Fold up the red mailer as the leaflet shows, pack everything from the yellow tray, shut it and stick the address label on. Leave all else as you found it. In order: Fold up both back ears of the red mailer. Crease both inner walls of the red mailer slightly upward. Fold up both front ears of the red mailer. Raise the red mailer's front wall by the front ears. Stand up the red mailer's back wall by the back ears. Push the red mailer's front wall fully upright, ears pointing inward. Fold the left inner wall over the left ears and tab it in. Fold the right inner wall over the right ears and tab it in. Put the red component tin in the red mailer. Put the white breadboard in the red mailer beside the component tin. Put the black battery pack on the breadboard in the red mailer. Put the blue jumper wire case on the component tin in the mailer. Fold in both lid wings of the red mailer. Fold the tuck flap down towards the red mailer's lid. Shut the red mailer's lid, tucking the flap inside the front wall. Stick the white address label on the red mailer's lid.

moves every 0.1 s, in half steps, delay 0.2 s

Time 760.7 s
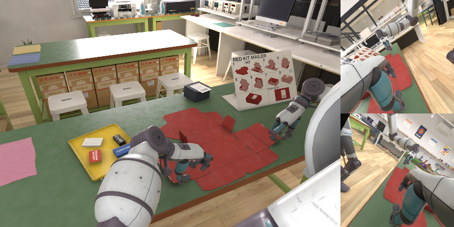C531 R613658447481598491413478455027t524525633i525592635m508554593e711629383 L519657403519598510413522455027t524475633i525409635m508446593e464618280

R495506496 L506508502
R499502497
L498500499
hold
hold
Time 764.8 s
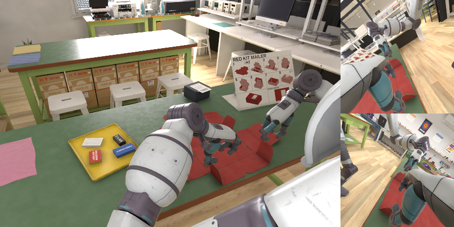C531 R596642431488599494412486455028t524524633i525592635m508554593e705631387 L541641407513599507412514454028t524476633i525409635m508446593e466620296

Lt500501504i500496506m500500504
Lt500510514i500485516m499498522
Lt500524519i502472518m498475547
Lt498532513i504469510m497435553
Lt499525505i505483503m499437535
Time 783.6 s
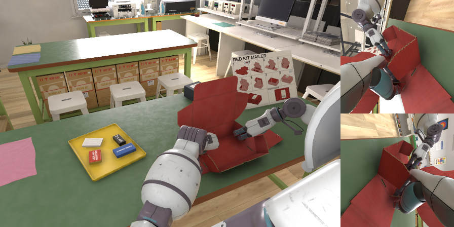C531 R581663466472577558410500456011t520542653i529573654m506574653e703636380 L525661443471576559410500456000t519453652i525436653m505436653e474628298

hold
hold
Rm500501500
R501492498498500499500 L497512503494500498500
R508458484490500494500 L496512505489500496500
R516424470480500490500e511476532 L494510504483498493500
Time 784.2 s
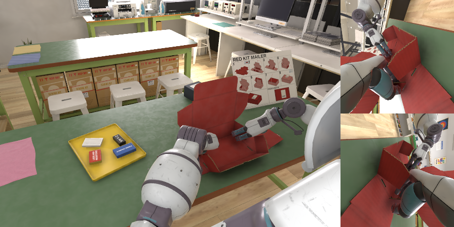C531 R581663466472577558410500456031t521532653i529584654m506584654e703636380 L525661443471576559410500456000t519453652i525436653m505436653e474628298

R518416464476500491500 L494510504482498491500
R517430468474502494500 L496510505482500491500
R518452475469502503500 L494512504485500494500
R518468481465504512500 L495512502489500496500t505472488m501509496
R518482486464506514500 L497512503491498496500
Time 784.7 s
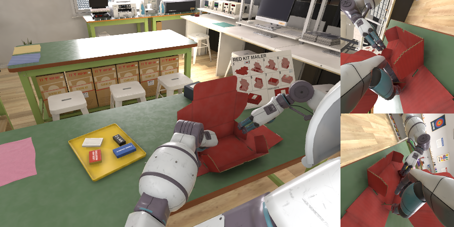C531 R585647458477586546410499457031t521532653i529584654m506584654e705630387 L525661443476582551410501456000t519453652i525436653m505436653e473626303

R518490488464506514500 L497510503491498496500
R518492488464506516500 L495510502489500496500
R518492488466506517500e500514478 L495512502489500496500
R518492488466506515500e497514475 L495512502491498496500
R516496487466506515500e499512476 L495512502491498496500
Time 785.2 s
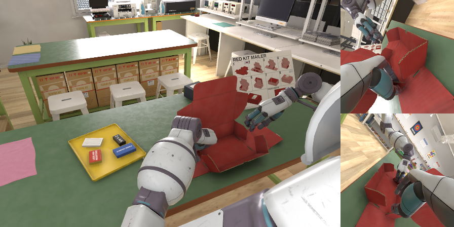C531 R589641453467593518410475465031t521532653i529584654m506584654e708630385 L525661443478586546410500456000t519453652i525436653m505436653e472625306

R515494489466508515500 L494508504491500496500
R515498489469506514500 L497512503491500496500
R509498493482504508500
R501500498492500503500
hold
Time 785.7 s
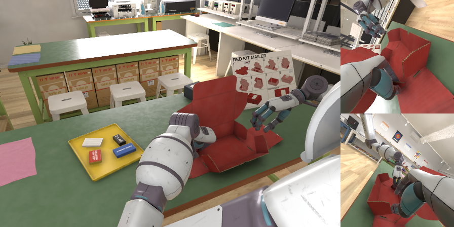C531 R593639448455589494413455481031t521532653i529584654m506584654e708633379 L524660443480589541410500456000t519453652i525436653m505436653e472624308

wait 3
R499502502
hold
hold
R499502502
Rt507502501i501507501m500502501
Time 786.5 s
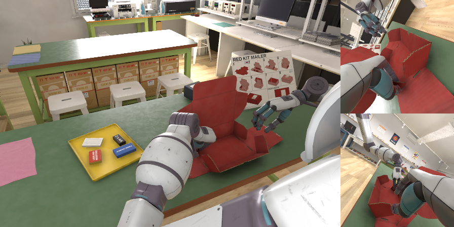C531 R594639448454588491413453483031t521532653i529584654m506584654e707633379 L524661443480589541410500456000t519453652i525436653m505436653e472624309

Rt537518497i502534500m500515504
Rt559542481i505562489m499558501
Rt555563460i506570474m500579488
Rt521571447i506556467m501582467
Rt488559454i503529478
Rt485532474i502514487m501520482
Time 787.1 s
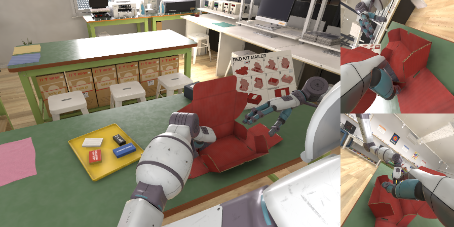C531 R594639448454588491413453483051t589583626i535655639m505655652e707633379 L524661443480589541410500456000t519453652i525436653m505436653e472624309

Rt490511492m500504495 Lt504472488i503519491
Rt495502501m500502497
R488526497t499500501m500501498
R470562488t499501500 Li492516492m501508497
R460586482t498501500
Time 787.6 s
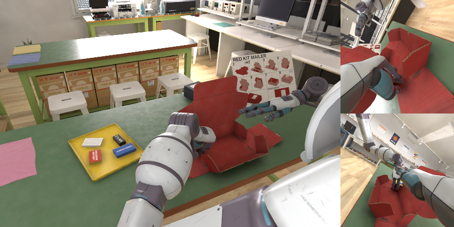C531 R593639448454588491413453483035t574627592i538677620m507689626e707633379 L524661443480589540410500456000t519455652i537439653m506436653e472624309

R462588483
R466578487 Lt510470488i503516493
R471566493
R476550501
R481538510t501500500
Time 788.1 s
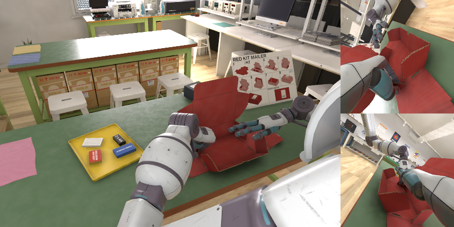C531 R584660444454588490414453483035t573628592i538677620m507689626e701639373 L524661443480590540410500456000t516453652i528437653m506435654e472624309

R483526521498500499500 Li498517492m501510495
R482518529494500498500t502499500
R479522532488500497500t499500500
R477526532482500497500t499500500 Lt511471488i503516493
R477528532479500498500t498501500
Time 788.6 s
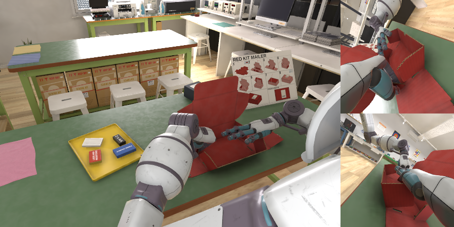C531 R580666448455589488413454484035t575627592i538677620m507689626e695641376 L524661443480590540410500456000t515453652i525437653m507435654e472624309

R478528528479500498500t498501500
R480528522477502499500
R481524516470502499500 Lt512470488
R486516509477502499500
R493508506489500500500
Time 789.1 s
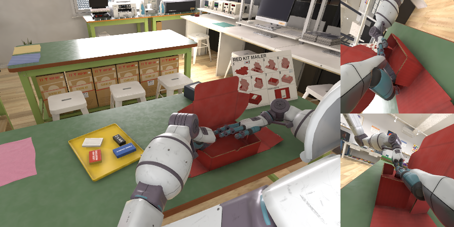C531 R575671455459586469411456494034t572628591i538677620m507689626e685640387 L524661443481590540410500456000t516454652i525437653m507435654e472624309

R500508500
Rt500499500
Ri500499501m500499502
Ri498498503m499493508 Lt513470488
Ri496498503
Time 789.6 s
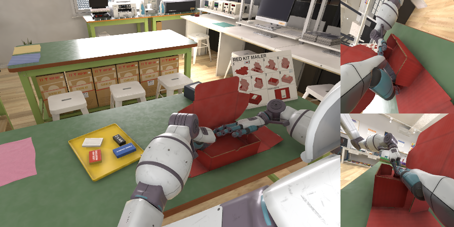C531 R573672456460584464410456497034t571628592i538677620m507689626e681640390 L524661443481590540410500456000t516453652i525437653m507435654e472624309

Ri495494507m499493507
Ri497493507m499492507
Ri499493507m499492507
Ri500493507m499492507
Ri500493506m500492506
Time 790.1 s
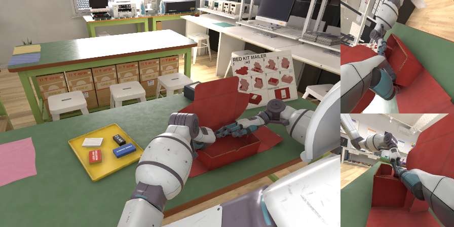C531 R573672456460584464410457497025t571628591i533670628m505678637e681640390 L524661443481590540410500456000t516453652i525437653m507435654e472624309

Ri499493506m500491506 Lt514470488
Ri499492506m500491506
Ri499492506m500491505
Ri500492505m500491505
Ri500492505m500491505
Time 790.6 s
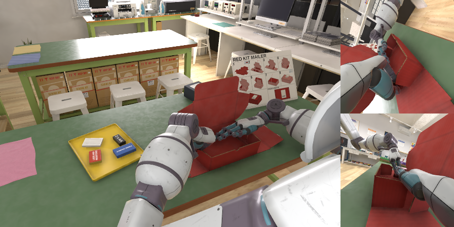C531 R573672456461584463410457497013t571628591i532658638m505664647e681640391 L524661443481590540410500456000t517453652i526437653m507435654e472624309

Ri499492505m500491504 Lt514472489i503515494
Ri499492504m500491504 Lt507486496i502507497m500505498
Ri499491504m500490504 Lt499500500i499500500m500501500
Ri500491504m500490504 Lt499500500i499499500m500499500
Ri500491504m500490503 Lt500500499i499499500
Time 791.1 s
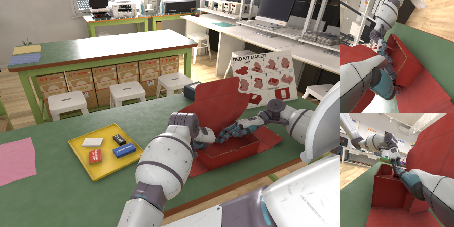C531 R573672456461584463410457497000t571628591i531645646m505650655e681640391 L524661443481590540410500456000t517454652i527437653m507435654e472624309

Ri500491503m500491503 Lt501500500m500499500
Ri499491503m500493502 Lt501501500i499499500m500498500
Ri499491503m500494501 Lt501505500i499493500m500494500
Ri500491502 Lt504509500i500486500m500488499
Ri500491502m500497500 Lt504511501i502485501m500487500
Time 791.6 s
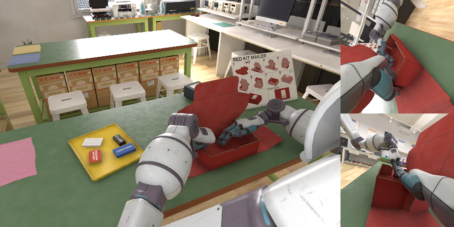C531 R573672456461584463410457497000t571628591i530630652m505635659e681640391 L524662443481590539410500456003t516457652i525434654m507433655e472624309

Ri500491502m500497500 Lt503511501i502487501m500491500
Ri500491501 Lt501510501i503489501m499489501
Rm500497500 Lt501508500i503491500m499490500
Ri500495500 Lt501504500
Rm500498500
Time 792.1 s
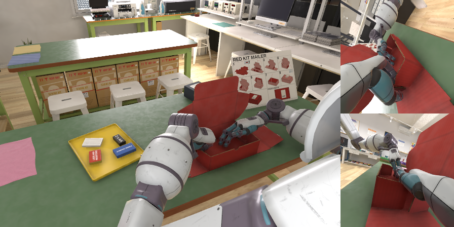C531 R573672456461584463410457497000t571628591i530615654m505630659e681640391 L524662443481590539410500456037t521472653i528414655m506415655e472624309

Rm500498500
Rm500498500
Rm500498499 L501472496493500497500
L503428493480500490500
Rm501498499 L500400489473500487500
Rm501496500 L492404488469500486500
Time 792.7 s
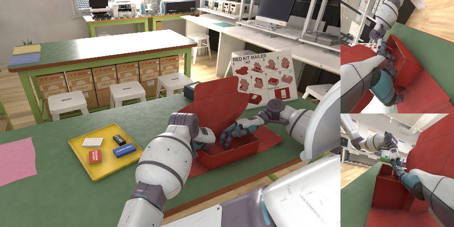C531 R573672456461584463410457497000t571628591i530612655m505627659e681640391 L524660443481591538410500456045t521475653i530410654m506410654e472623310

Rm500496500 L476424484478502480500
Rm499494500 L458444481492506471500
L440468477503506465500
L428482476509506461500
Rm500496500 L424488479510506463500
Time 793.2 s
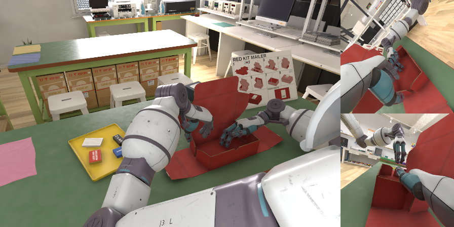C531 R573671456460584463410456497000t571628591i530612655m506625658e681640391 L521639438498598521410507457045t521475653i530410654m506409654e465615316

Rm500497500 L428490480509506465500
L446494485506504474500
L469500492503502486500
L487500499502502494500
L496502500
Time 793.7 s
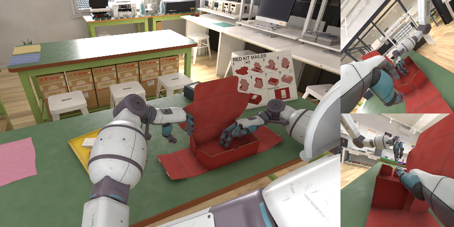C531 R573671456460584463410456497000t571628591i530612655m506624658e681640391 L505635432528591529415538464045t521475653i530410654m506409654e464616302

hold
hold
L496506499
L473526492502502494500
L449550482505504487500
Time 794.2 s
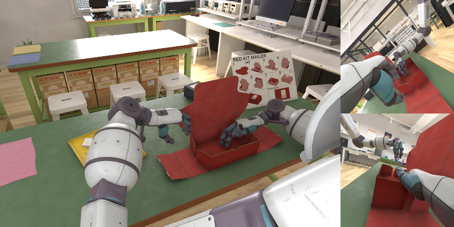C531 R573671456460584463410456497000t571628591i530612655m506624657e681640391 L503634432531590529416540465045t521475653i530410654m506409654e464617302

L437564480507506483500
L439566480506506485500
L449566487504504489500
L465566491504504491500
L483566495502502494500
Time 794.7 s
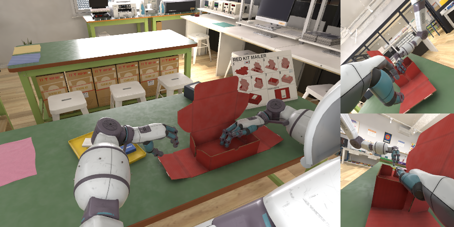C531 R573671456460584463410456497000t571628591i530612655m506623657e681640391 L491648427542585532419551471045t521475653i530410654m506409654e467621298

L499562502501500496500
L523536511
L543506521
L549482523501502496500e506506511
L546468520503502493500
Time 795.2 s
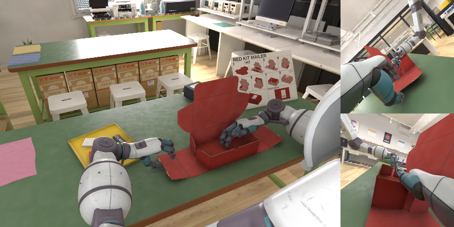C531 R573671456460584463410456497000t571628591i530612655m506623657e681640391 L491661428547582534422556473045t521475653i530410654m506409654e472626300

L540454518503502493500t500499500
L540442518
L542438519499500502500
L546438520496498509500
L551442524495498513500
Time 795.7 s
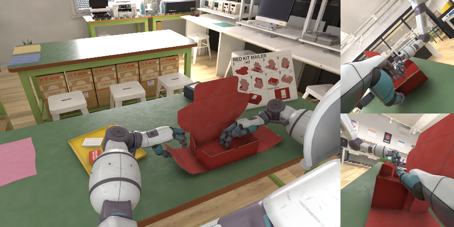C531 R573671456460584463410456497000t571628591i530612655m506623657e681640391 L502650433550579534424559475046t521476653i530410654m506409654e474627303

L556448526494498515500t500497499
L564454529494498515500t500496499
L566462530494496515500e492480538
L569472531494496515500t500497500
L569480531494498515500
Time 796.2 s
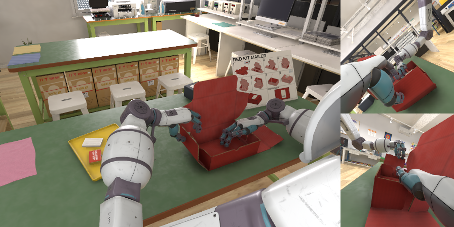C531 R573671456461584463410456497000t571628591i530612655m506623657e681640391 L517636439539587530417547470045t521475653i530410654m506409654e471623309

L572492530495498513500
L569500531496498511500
L566514530496498511500
L558524527496498509500
L545538522498500506500
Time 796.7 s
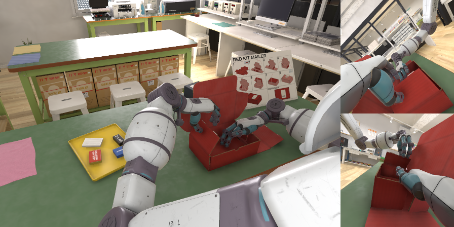C531 R573671456461584463410457497000t571628591i530612655m506623657e681640391 L534633447527593526413535466043t521474653i530410654m506409654e472620322

L535550516499500502500
L523560511
L514560508
L505540504
L501516503t500501500
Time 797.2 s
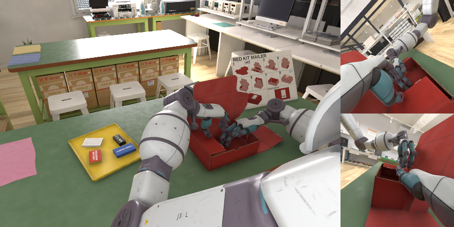C531 R573671456461584463410457497000t571628591i530612655m506623657e681640391 L544645452523594524412530465042t521472653i530410654m506409654e479623328

Lt500502500
Lt500503500
L496496499t500505501i500498500m500499500
L478464491503502493500t500509501i500495500m500495500
L457430483506502485500t501513500i500492500m500492500
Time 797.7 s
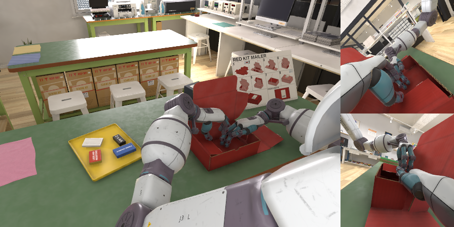C531 R573671456461584463410457497000t571628591i530612655m506623657e681640391 L544648452523594525412531465042t521472653i530410654m506409654e480625327

L441422475507502483500t501512500
L433434469506502485500t500509500i500497500
L419452466505502487500
L410466462504502489500e463480453
L402476459502502490500t500500499
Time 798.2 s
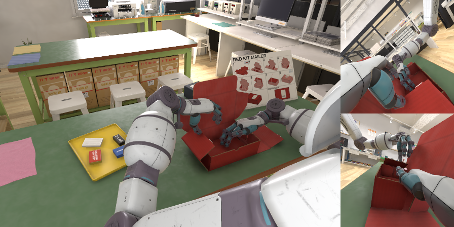C531 R573671456461584463410456497000t571628591i530612655m506623657e681640391 L532632446533590529415542468065t521487653i530402654m506401654e474622320

L400482459502502490500t500496500
L404486460504502491500t500495500
L415490465504502491500
L443494475
L468498489
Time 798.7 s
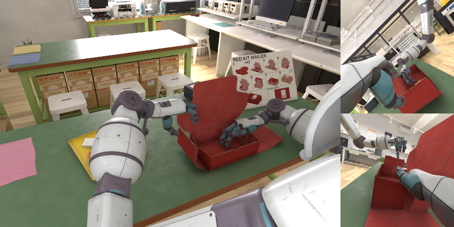C531 R573671456461584463410456497000t571628591i530612655m506623657e681640391 L507626435541585532419550471062t522484653i530402654m506401654e466618307

L490500498500502500500t500499500
L497502501
hold
hold
hold
hold
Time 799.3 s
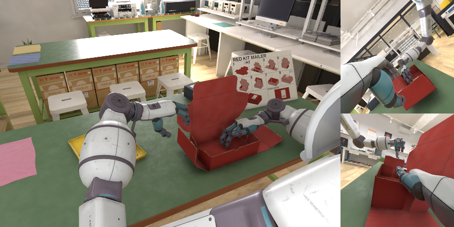C531 R573671456461584463410456497000t571628591i530612655m506623657e681640391 L501625432543584532419552472061t522483653i530402654m506401654e465617304

hold
L499502502
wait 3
L512512507501500498500t500503500i500496500m500496500
L523522511t500507500i500492500m500493500
L529530514499500497500t500510500i500490500m500490500
L525530514501498498500t500511500i500489500m500490500
L522536511501500496500t500511500i500490500m500490500
L519540507502500494500e517518500
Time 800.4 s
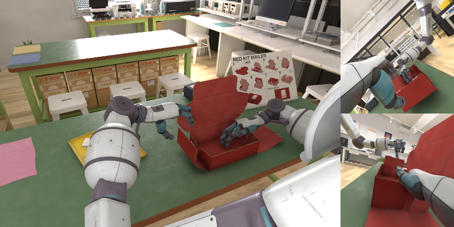C531 R573671456461584463410456497000t571628591i530612655m506623657e681640391 L505629434544584532420553472074t521489653i530394654m505394654e467620305

L512544507503500493500e518518498
L507548505505500493500
L507550505505502493500
L509550506503502493500
L510546506503500493500
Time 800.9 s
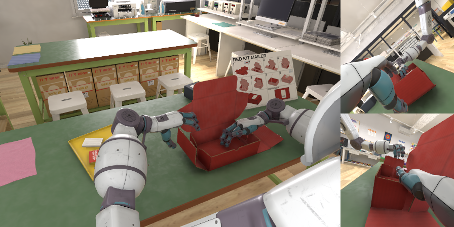C531 R573671456461584463410456497000t571628591i530612655m506623657e681640391 L510639436548580534423558474095t521500653i530385655m505385654e472625306

L517542507504500491500
L522530511504502489500
L529518514505502487500
L537502516
L540486518
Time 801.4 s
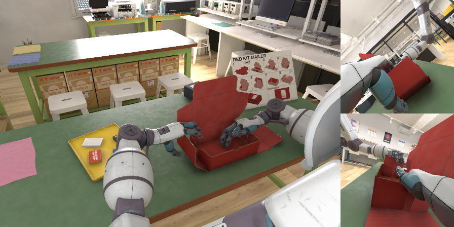C531 R573671456461584463410456497000t571628591i530612655m506623657e681640391 L514650438556575536428565477095t521500653i530385655m505385654e480631307

L539472520e499496514
L540472518499500502500e499496514
L542474519e504500517
L542478519
L527486513t500498500
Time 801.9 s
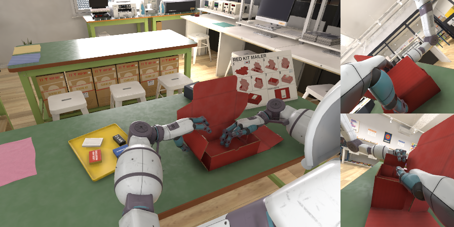C531 R573671456461584463410456497000t571628591i530612655m506623657e681640391 L524646442558573537430567478096t522501653i530385655m505385654e483632311

Lt500497500
hold
Lt500496500
Li500502500m500502500
L501502503t500498500i500506500m500505500
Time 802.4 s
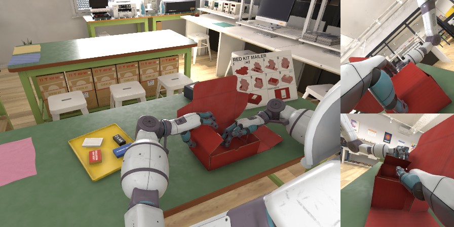C531 R573671456460584463410456497000t571628591i530612655m506623657e681640391 L529643445558573537429567478096t521501653i530385655m505385654e484633313

Li500509500m500508500
L497504501i500510500m500510500
L496506500i500510500m500511500
L496508500t500491501i500502500m500501500
L496508500t500477501i500508500m500502499
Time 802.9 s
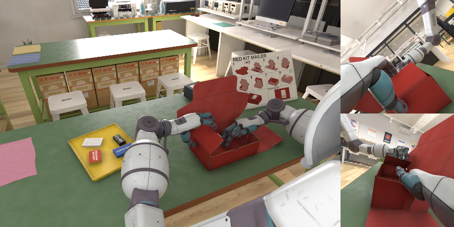C531 R573671456460584463410456497000t571628591i530612655m506623657e681640391 L529643445558573537429567478088t522501653i530393654m505392655e484633313

L497510501500500500500t501465499i500515499m501506498
L499510502499500502500t501463498i500520498m501511498
L501510503498500506500t501464498i499522498m500513499
L503510503498500506500m500513499
L505512504497500507500
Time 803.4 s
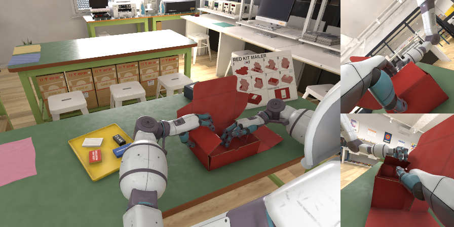C531 R573671456460584463410456497000t571628591i530612655m505622657e681640391 L528644444556574537428566477083t522496653i530395654m506392654e483632312

L505512504496498509500t502465496i500522498m500506500
L507514505492498514500
L509518506490498520500
L512524509489498523500
L513528510491498524500
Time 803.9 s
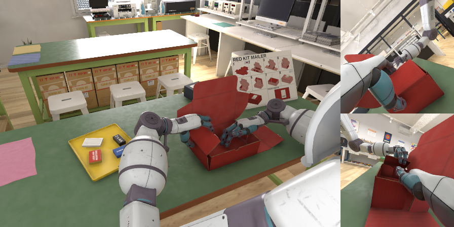C531 R573671456460584463410456497000t571628591i530612655m505622657e681640391 L527646444547582534422556472069t520491653i530400654m506403654e479629313

L510526508494498515500t504471497i500518498m500503499
Lt505475498i500515499m500502499
Lt505479498i499513499m500501499
Lt503481499i499511499m499500500
L507516505t503486500i499508500m500499500
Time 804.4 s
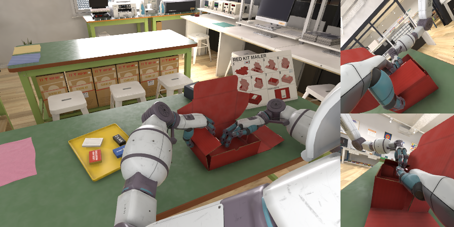C531 R573671456460584463410456497000t571628591i530612655m505622657e681640391 L528649445529591528414538467066t519488653i530401654m506404654e475625316

L507510505t501494500i500503500m500501500
L507504505t500499500i501500500m500501500
L509500506t500499500m501500500
L509500506503502493500t500499500i500501500m500499500
L507498503504502491500t500499500i499500500m500498500
